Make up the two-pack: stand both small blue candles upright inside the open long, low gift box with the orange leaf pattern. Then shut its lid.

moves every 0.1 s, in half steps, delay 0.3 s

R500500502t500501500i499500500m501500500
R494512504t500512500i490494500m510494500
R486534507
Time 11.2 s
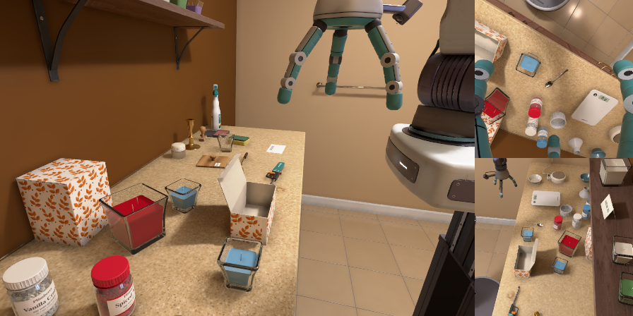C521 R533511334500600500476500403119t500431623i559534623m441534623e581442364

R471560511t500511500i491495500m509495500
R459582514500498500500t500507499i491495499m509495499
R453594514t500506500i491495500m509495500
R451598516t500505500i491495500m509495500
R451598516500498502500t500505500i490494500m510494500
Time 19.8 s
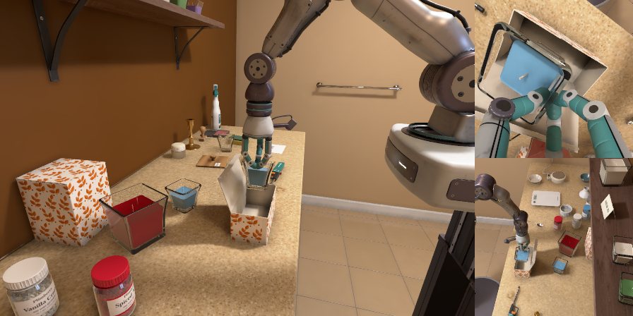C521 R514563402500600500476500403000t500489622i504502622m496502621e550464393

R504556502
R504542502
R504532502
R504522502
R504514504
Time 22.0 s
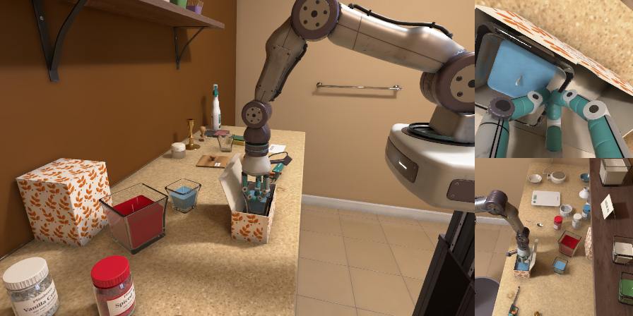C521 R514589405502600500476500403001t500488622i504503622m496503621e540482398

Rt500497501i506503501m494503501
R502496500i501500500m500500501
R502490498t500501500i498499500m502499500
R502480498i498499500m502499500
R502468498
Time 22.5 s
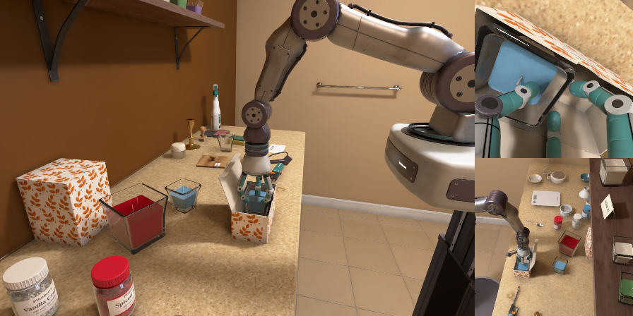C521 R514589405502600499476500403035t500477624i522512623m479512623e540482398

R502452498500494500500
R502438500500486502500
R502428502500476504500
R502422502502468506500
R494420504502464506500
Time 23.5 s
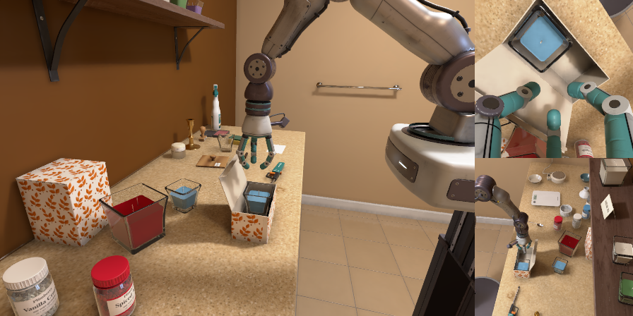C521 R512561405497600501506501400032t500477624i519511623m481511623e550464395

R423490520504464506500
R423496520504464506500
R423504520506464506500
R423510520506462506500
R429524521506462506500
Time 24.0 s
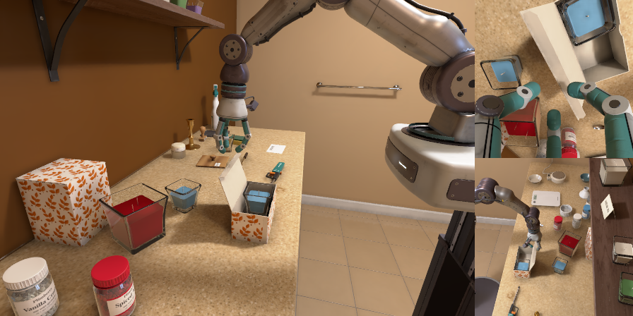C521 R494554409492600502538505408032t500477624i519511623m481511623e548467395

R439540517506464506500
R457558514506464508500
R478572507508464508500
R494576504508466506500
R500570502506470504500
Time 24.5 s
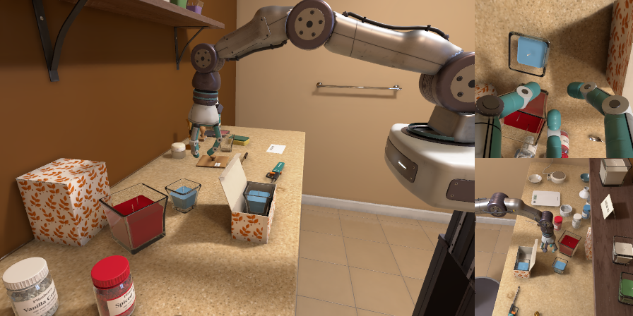C521 R476560412488599503565511425032t500477624i519511623m481511623e538486397

R500558504506476504500
R498544504504482504500
R498530504
hold
R502502502500500502500
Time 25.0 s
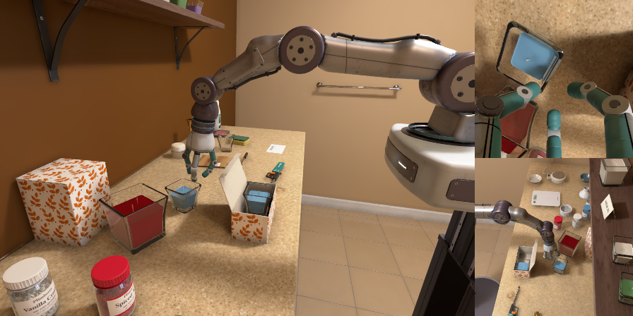C521 R474576413483598505582517445032t500477624i519511623m481511623e535498398

hold
hold
R500514504
R498530506500498500500
R498538506
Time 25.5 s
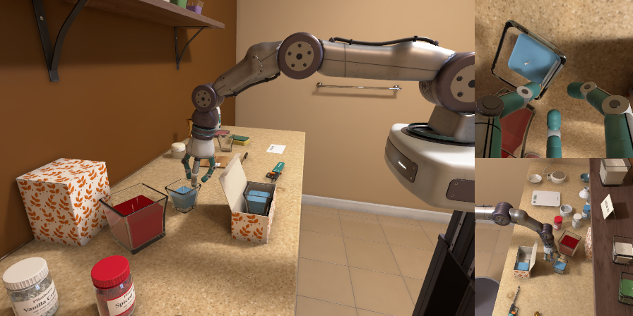C521 R473579413482598505583518447032t500477624i519511623m481511623e535500398

R498532504
R498524504
R498518504
R500510502
hold
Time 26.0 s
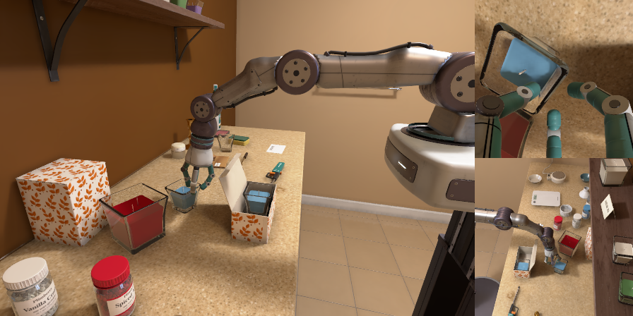C521 R472586414482598505584518448032t500477624i519511623m481511623e534508398

hold
R502498502
hold
hold
hold
Rt500506500i496498500m504497500
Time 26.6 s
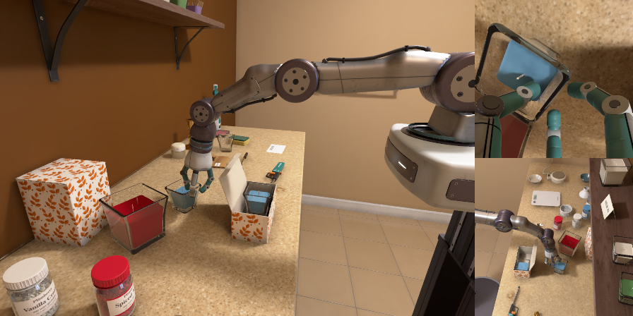C521 R471588414482598505583518448032t500477624i519511623m481511623e534513398

hold
Rt500506500i496498500m504497500
Rt500506500i496498500m505497500
Rt500506500i496498500m505497500
Rt500506500i496498500
Rt500506500i496497500m505497500
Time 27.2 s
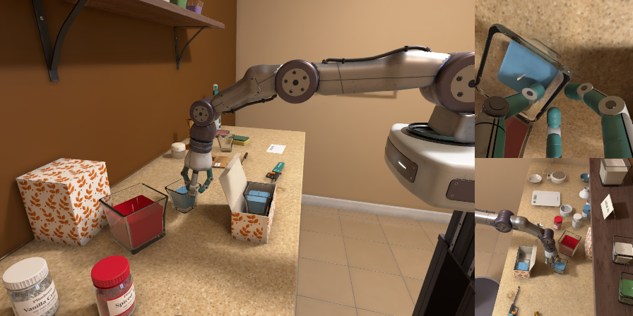C521 R471588414482598505583518448023t500483624i516509623m484509623e534513398

Rt500501499i496497500m505497500
Ri496497500m505497500
Ri495497500m501499500
Rm500500499
Ri495497500
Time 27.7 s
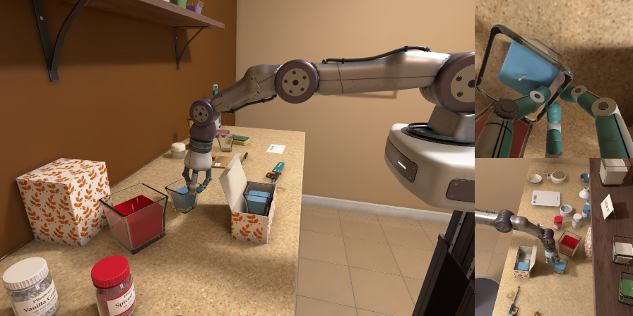C521 R471588414482598505583518448010t500489624i511507623m490506624e534513398

Ri494497499
Rt500505498i493496496m507496497
Rt500514492i483490486m518490488
Rt500522486i474485475m526485478
R502492502t500524484i474485474m525486477
R504478502i475485476m523487479
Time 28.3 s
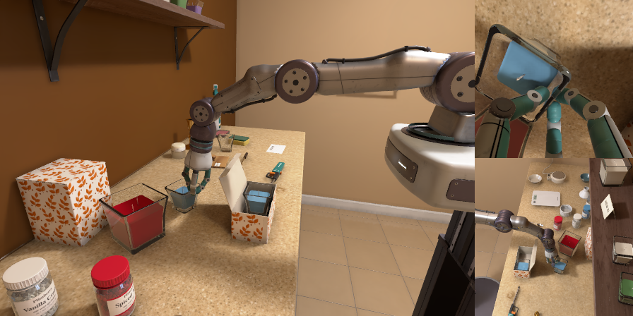C521 R471588414482598505583518448006t500488623i506504624m492505623e534513398

R504458500498504500500m524486478
R504436500498512500500t500523485
R502414502496520500500
R502398502494530500500
R502390502492536500500
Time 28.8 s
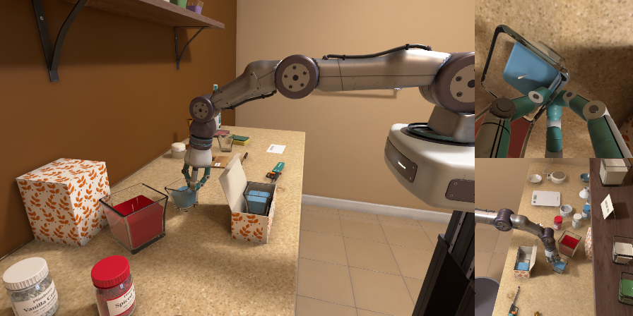C521 R471586414482598505583518448000t500489623i504502622m496502621e534509398

R502386502492538500500
R506388500492538498500
R514390497492536498500
R529402485494536498500
R547420474494534498500
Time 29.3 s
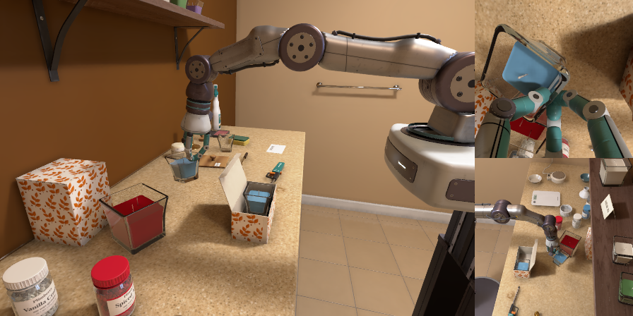C521 R471561414484599504567514427000t500489623i504502622m496502621e536496398

R566438463494534498500
R580460454494536498500
R591478446494538496500
R597492444494538496500
R599498445494538496500
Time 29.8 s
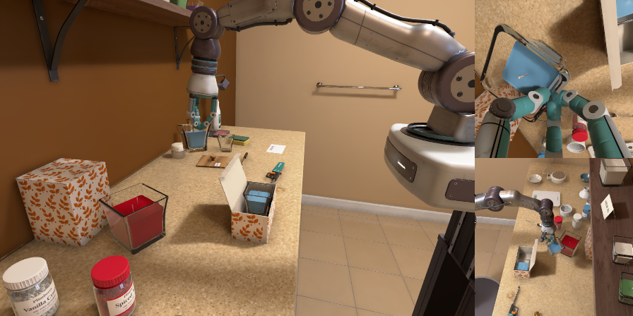C521 R479539409487599503542509410000t500489623i504502622m496502621e542475395

R597512444494536496500
R586530450494538496500
R562562465494538496500
R537584480496536496500
R514592493496532496500
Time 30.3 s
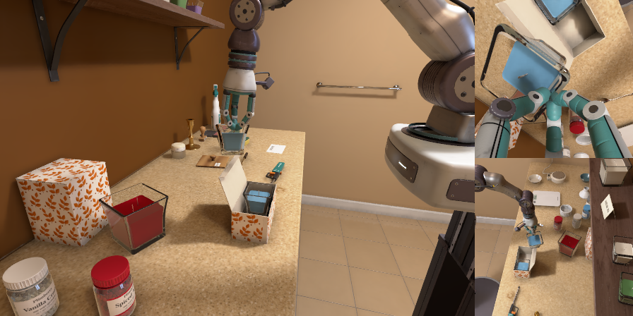C521 R502538396490599502511503401000t500489623i504502622m496502621e558454387

R504580500496528496500
R502560504498520498500
R504538502498512498500
R504518502
hold
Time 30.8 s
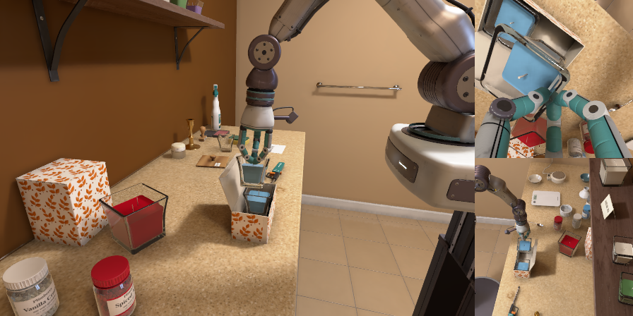C521 R511557390494600501482500402000t500489623i504502622m496502621e553459386

R502498502500500502500
hold
hold
R504500494500498500500
R505506484500496498500
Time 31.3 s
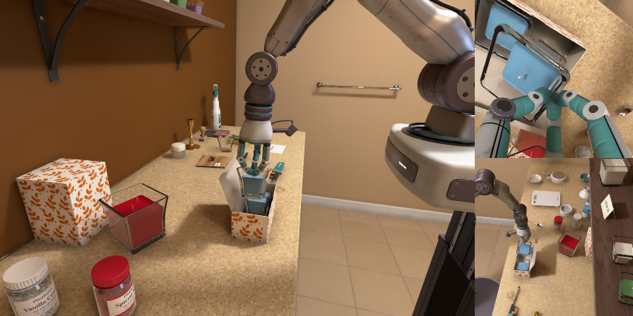C521 R511563391495600501476500403000t500489623i504502622m496502621e550462386

R505520484500496498500
R502534492500496498500
R502552498
R502564498
R502564494
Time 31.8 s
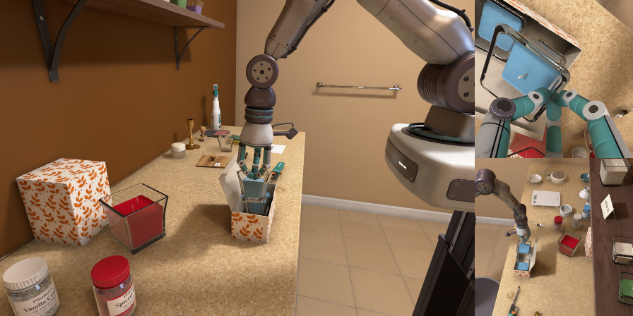C521 R511565388495600501478500402000t500489623i504502622m496502621e549463385

R500554492
R500538494
R502526498
R504518502
R504512504
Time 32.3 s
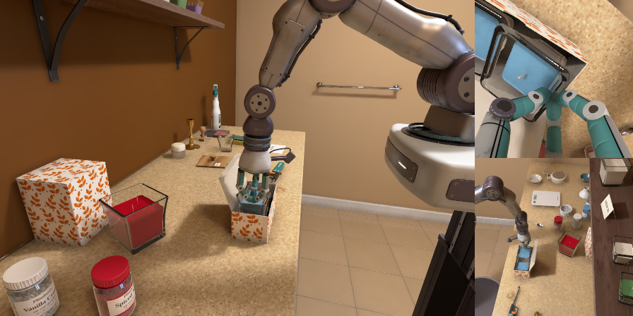C521 R511580386496600500479500402000t500489623i504502622m496502621e542473385

R504510506
R504510506
R504512504
R504510502
hold
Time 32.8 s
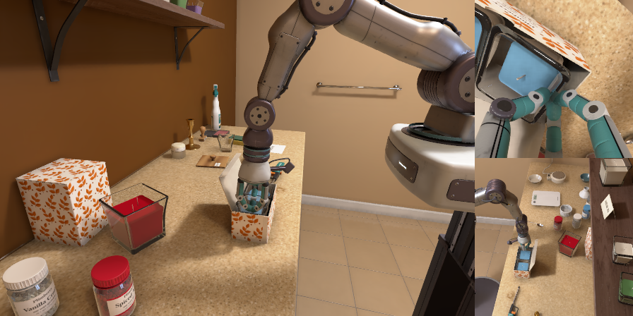C521 R511585386496600501479500402000t500489622i504502622m496502621e539477385

hold
R502502504i475486476
Rt500522486
hold
Rt500512494i486492490m513492491
R502500502t500501500i499500500m501500500
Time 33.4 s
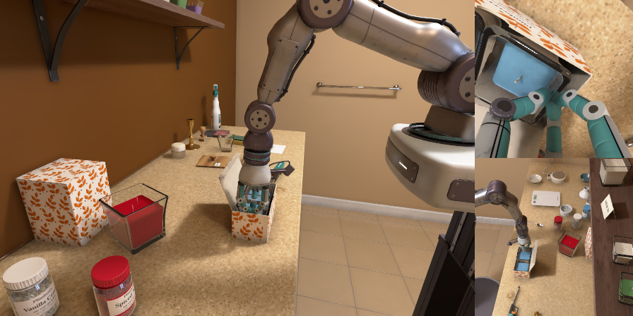C521 R511587386496600501479500402000t500489622i504502622m496502621e539479385

R502498502t500498500i502501500m498501500
Rt500496500i503502500m497502500
R502496500t500492500i511506500m491505500
R502490500t500490500i513508500m488507501
R502478498t500495500i515509501m486508502
R502468496t500499500i513508501m488507502
R502470496t500502500i509505501m494503501
R502482500i500500501m501500501
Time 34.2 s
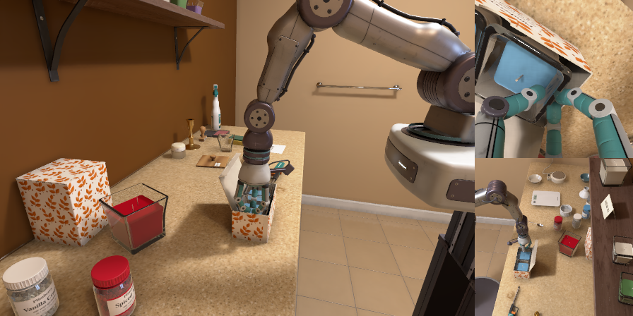C521 R511586387496600500479500402014t500481623i510506621m490506621e539478385

Ri496498501
Rm503498500
R502500502
Ri498499500
hold
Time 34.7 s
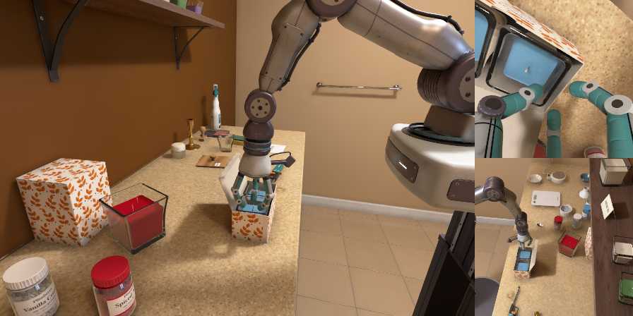C521 R511581386496600501479500402030t500481623i520512623m481511623e541474384

R502482504500506500500t500487500i510506500m489506500
R504454508500518500500t500480500i517510500m483510500
R503428512498528498500
R505412514498532498500
R499412526498536498500t500496500
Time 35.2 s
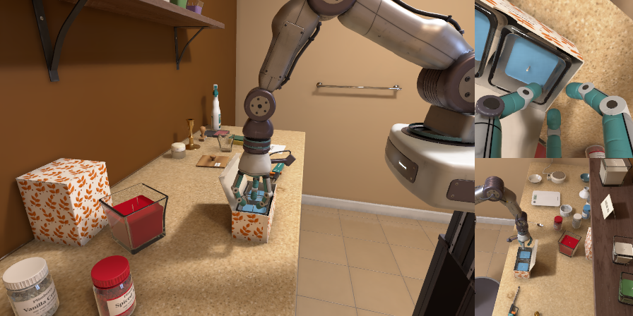C521 R511579386496600501476499403035t500475623i521512624m479512623e542473384

R490422544498536496500
R477448563498536496500
R464478576498536496500
R462500576498534498500
R469506563500526498500
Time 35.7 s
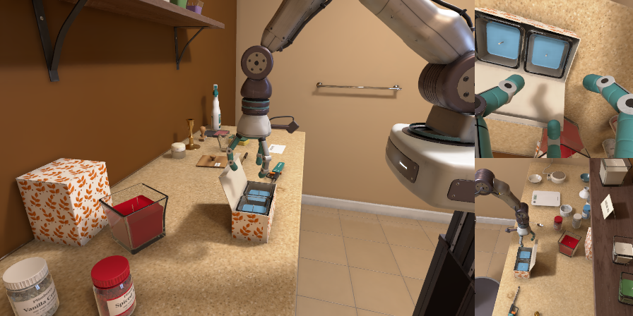C521 R510560391498600501452499412065t500461623i534520623m466520623e550462387

R482506539500516500500
R495502518
hold
hold
hold
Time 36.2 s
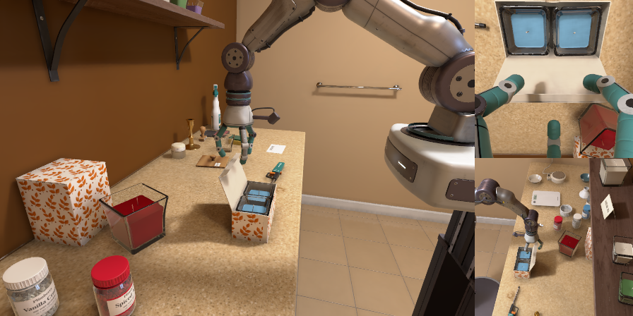C521 R502558407500600500431500427065t500460623i534520623m466520623e547468395

R502524502
R504548502
R510558500
R520546499
R534520496
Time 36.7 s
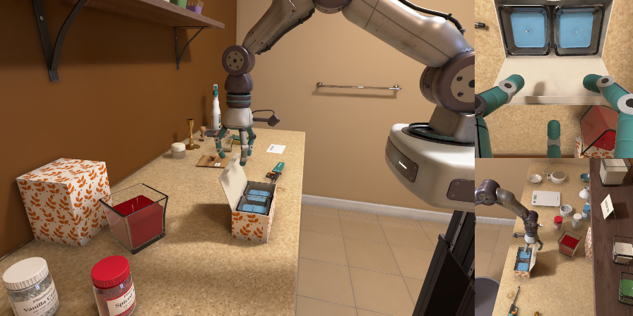C521 R502561407500600500431500427065t500460623i534520623m466520623e547469396

R546494492
R555484489
R561490487
R561500487
R559510487
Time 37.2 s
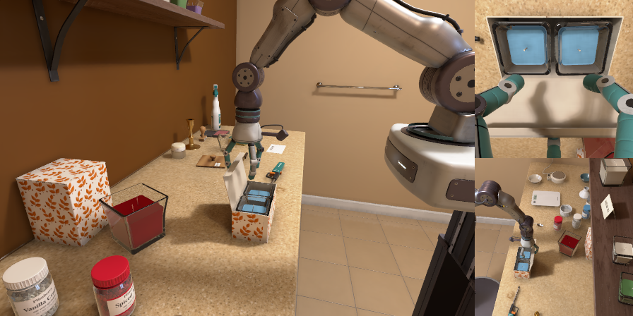C521 R509568406500600500431500427066t500460623i534520623m466520623e546470396

R557520489
R553528488
R547538490
R540542492
R530542495
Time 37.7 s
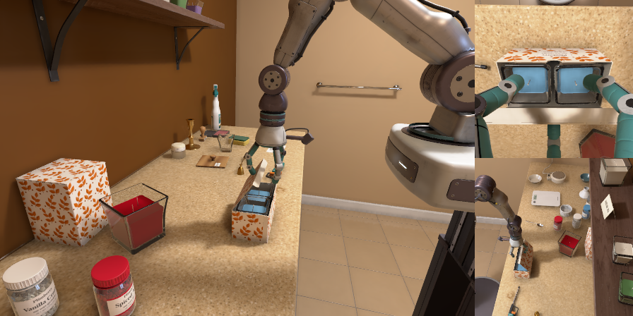C521 R523570402499600500431500427066t500460623i534520623m466520623e551464395

R522536497
R514528499
R508522498
R506516500
R504512500
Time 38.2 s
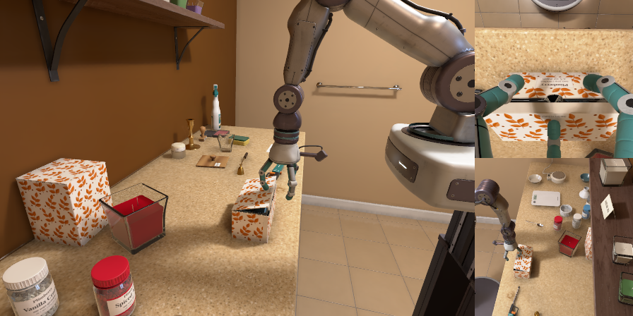C521 R530579401500600500431500427066t500460623i534520623m466520623e548468397

R504512500
R504512502
hold
R502502502
Rm501500501
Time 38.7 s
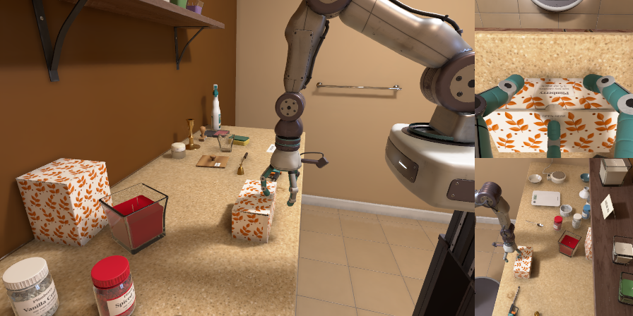C521 R531584400500600500431500427066t500460623i534520623m465520623e546471397

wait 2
R502484502
R504464500
R510434498
R520414497
R532408494
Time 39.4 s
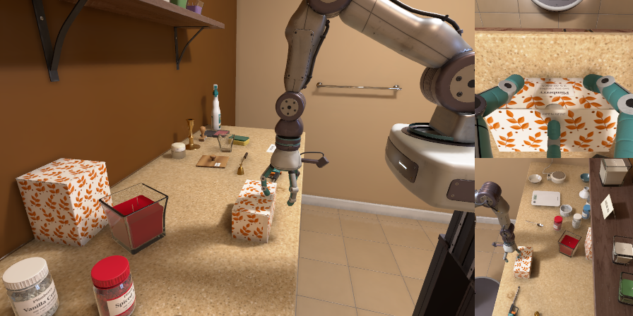C521 R531582400499600500431500427066t500460623i534520623m466520623e546471397

R540414492
R538432492
R530454495
R516478499
hold
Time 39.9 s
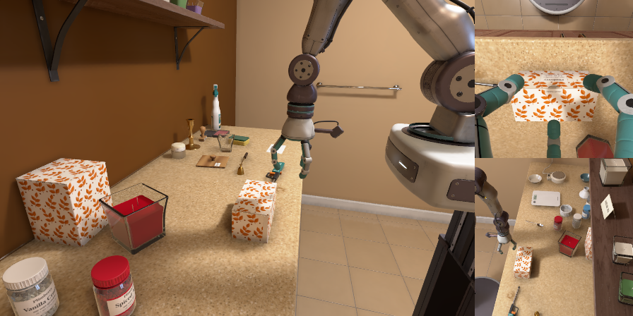C521 R538562399499600500431500427066t500460623i534520623m466520623e559455393

hold
R502500502
hold
hold
hold
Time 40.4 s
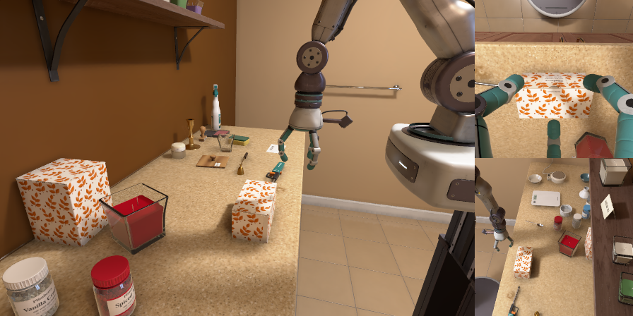C521 R541558398500600500431500427066t500460623i534520623m466520623e565450391

hold
hold
hold
hold
hold
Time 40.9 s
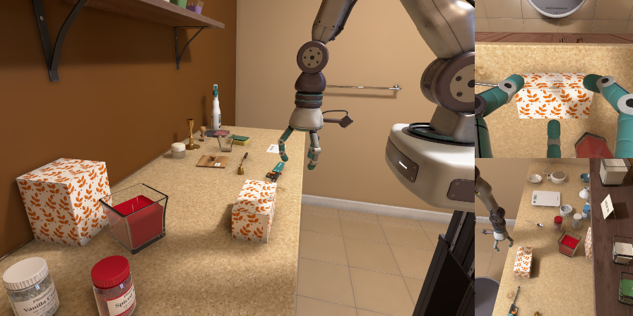C521 R541558398500600500431500427066t500460623i534520623m466520623e565450391

hold
hold
hold
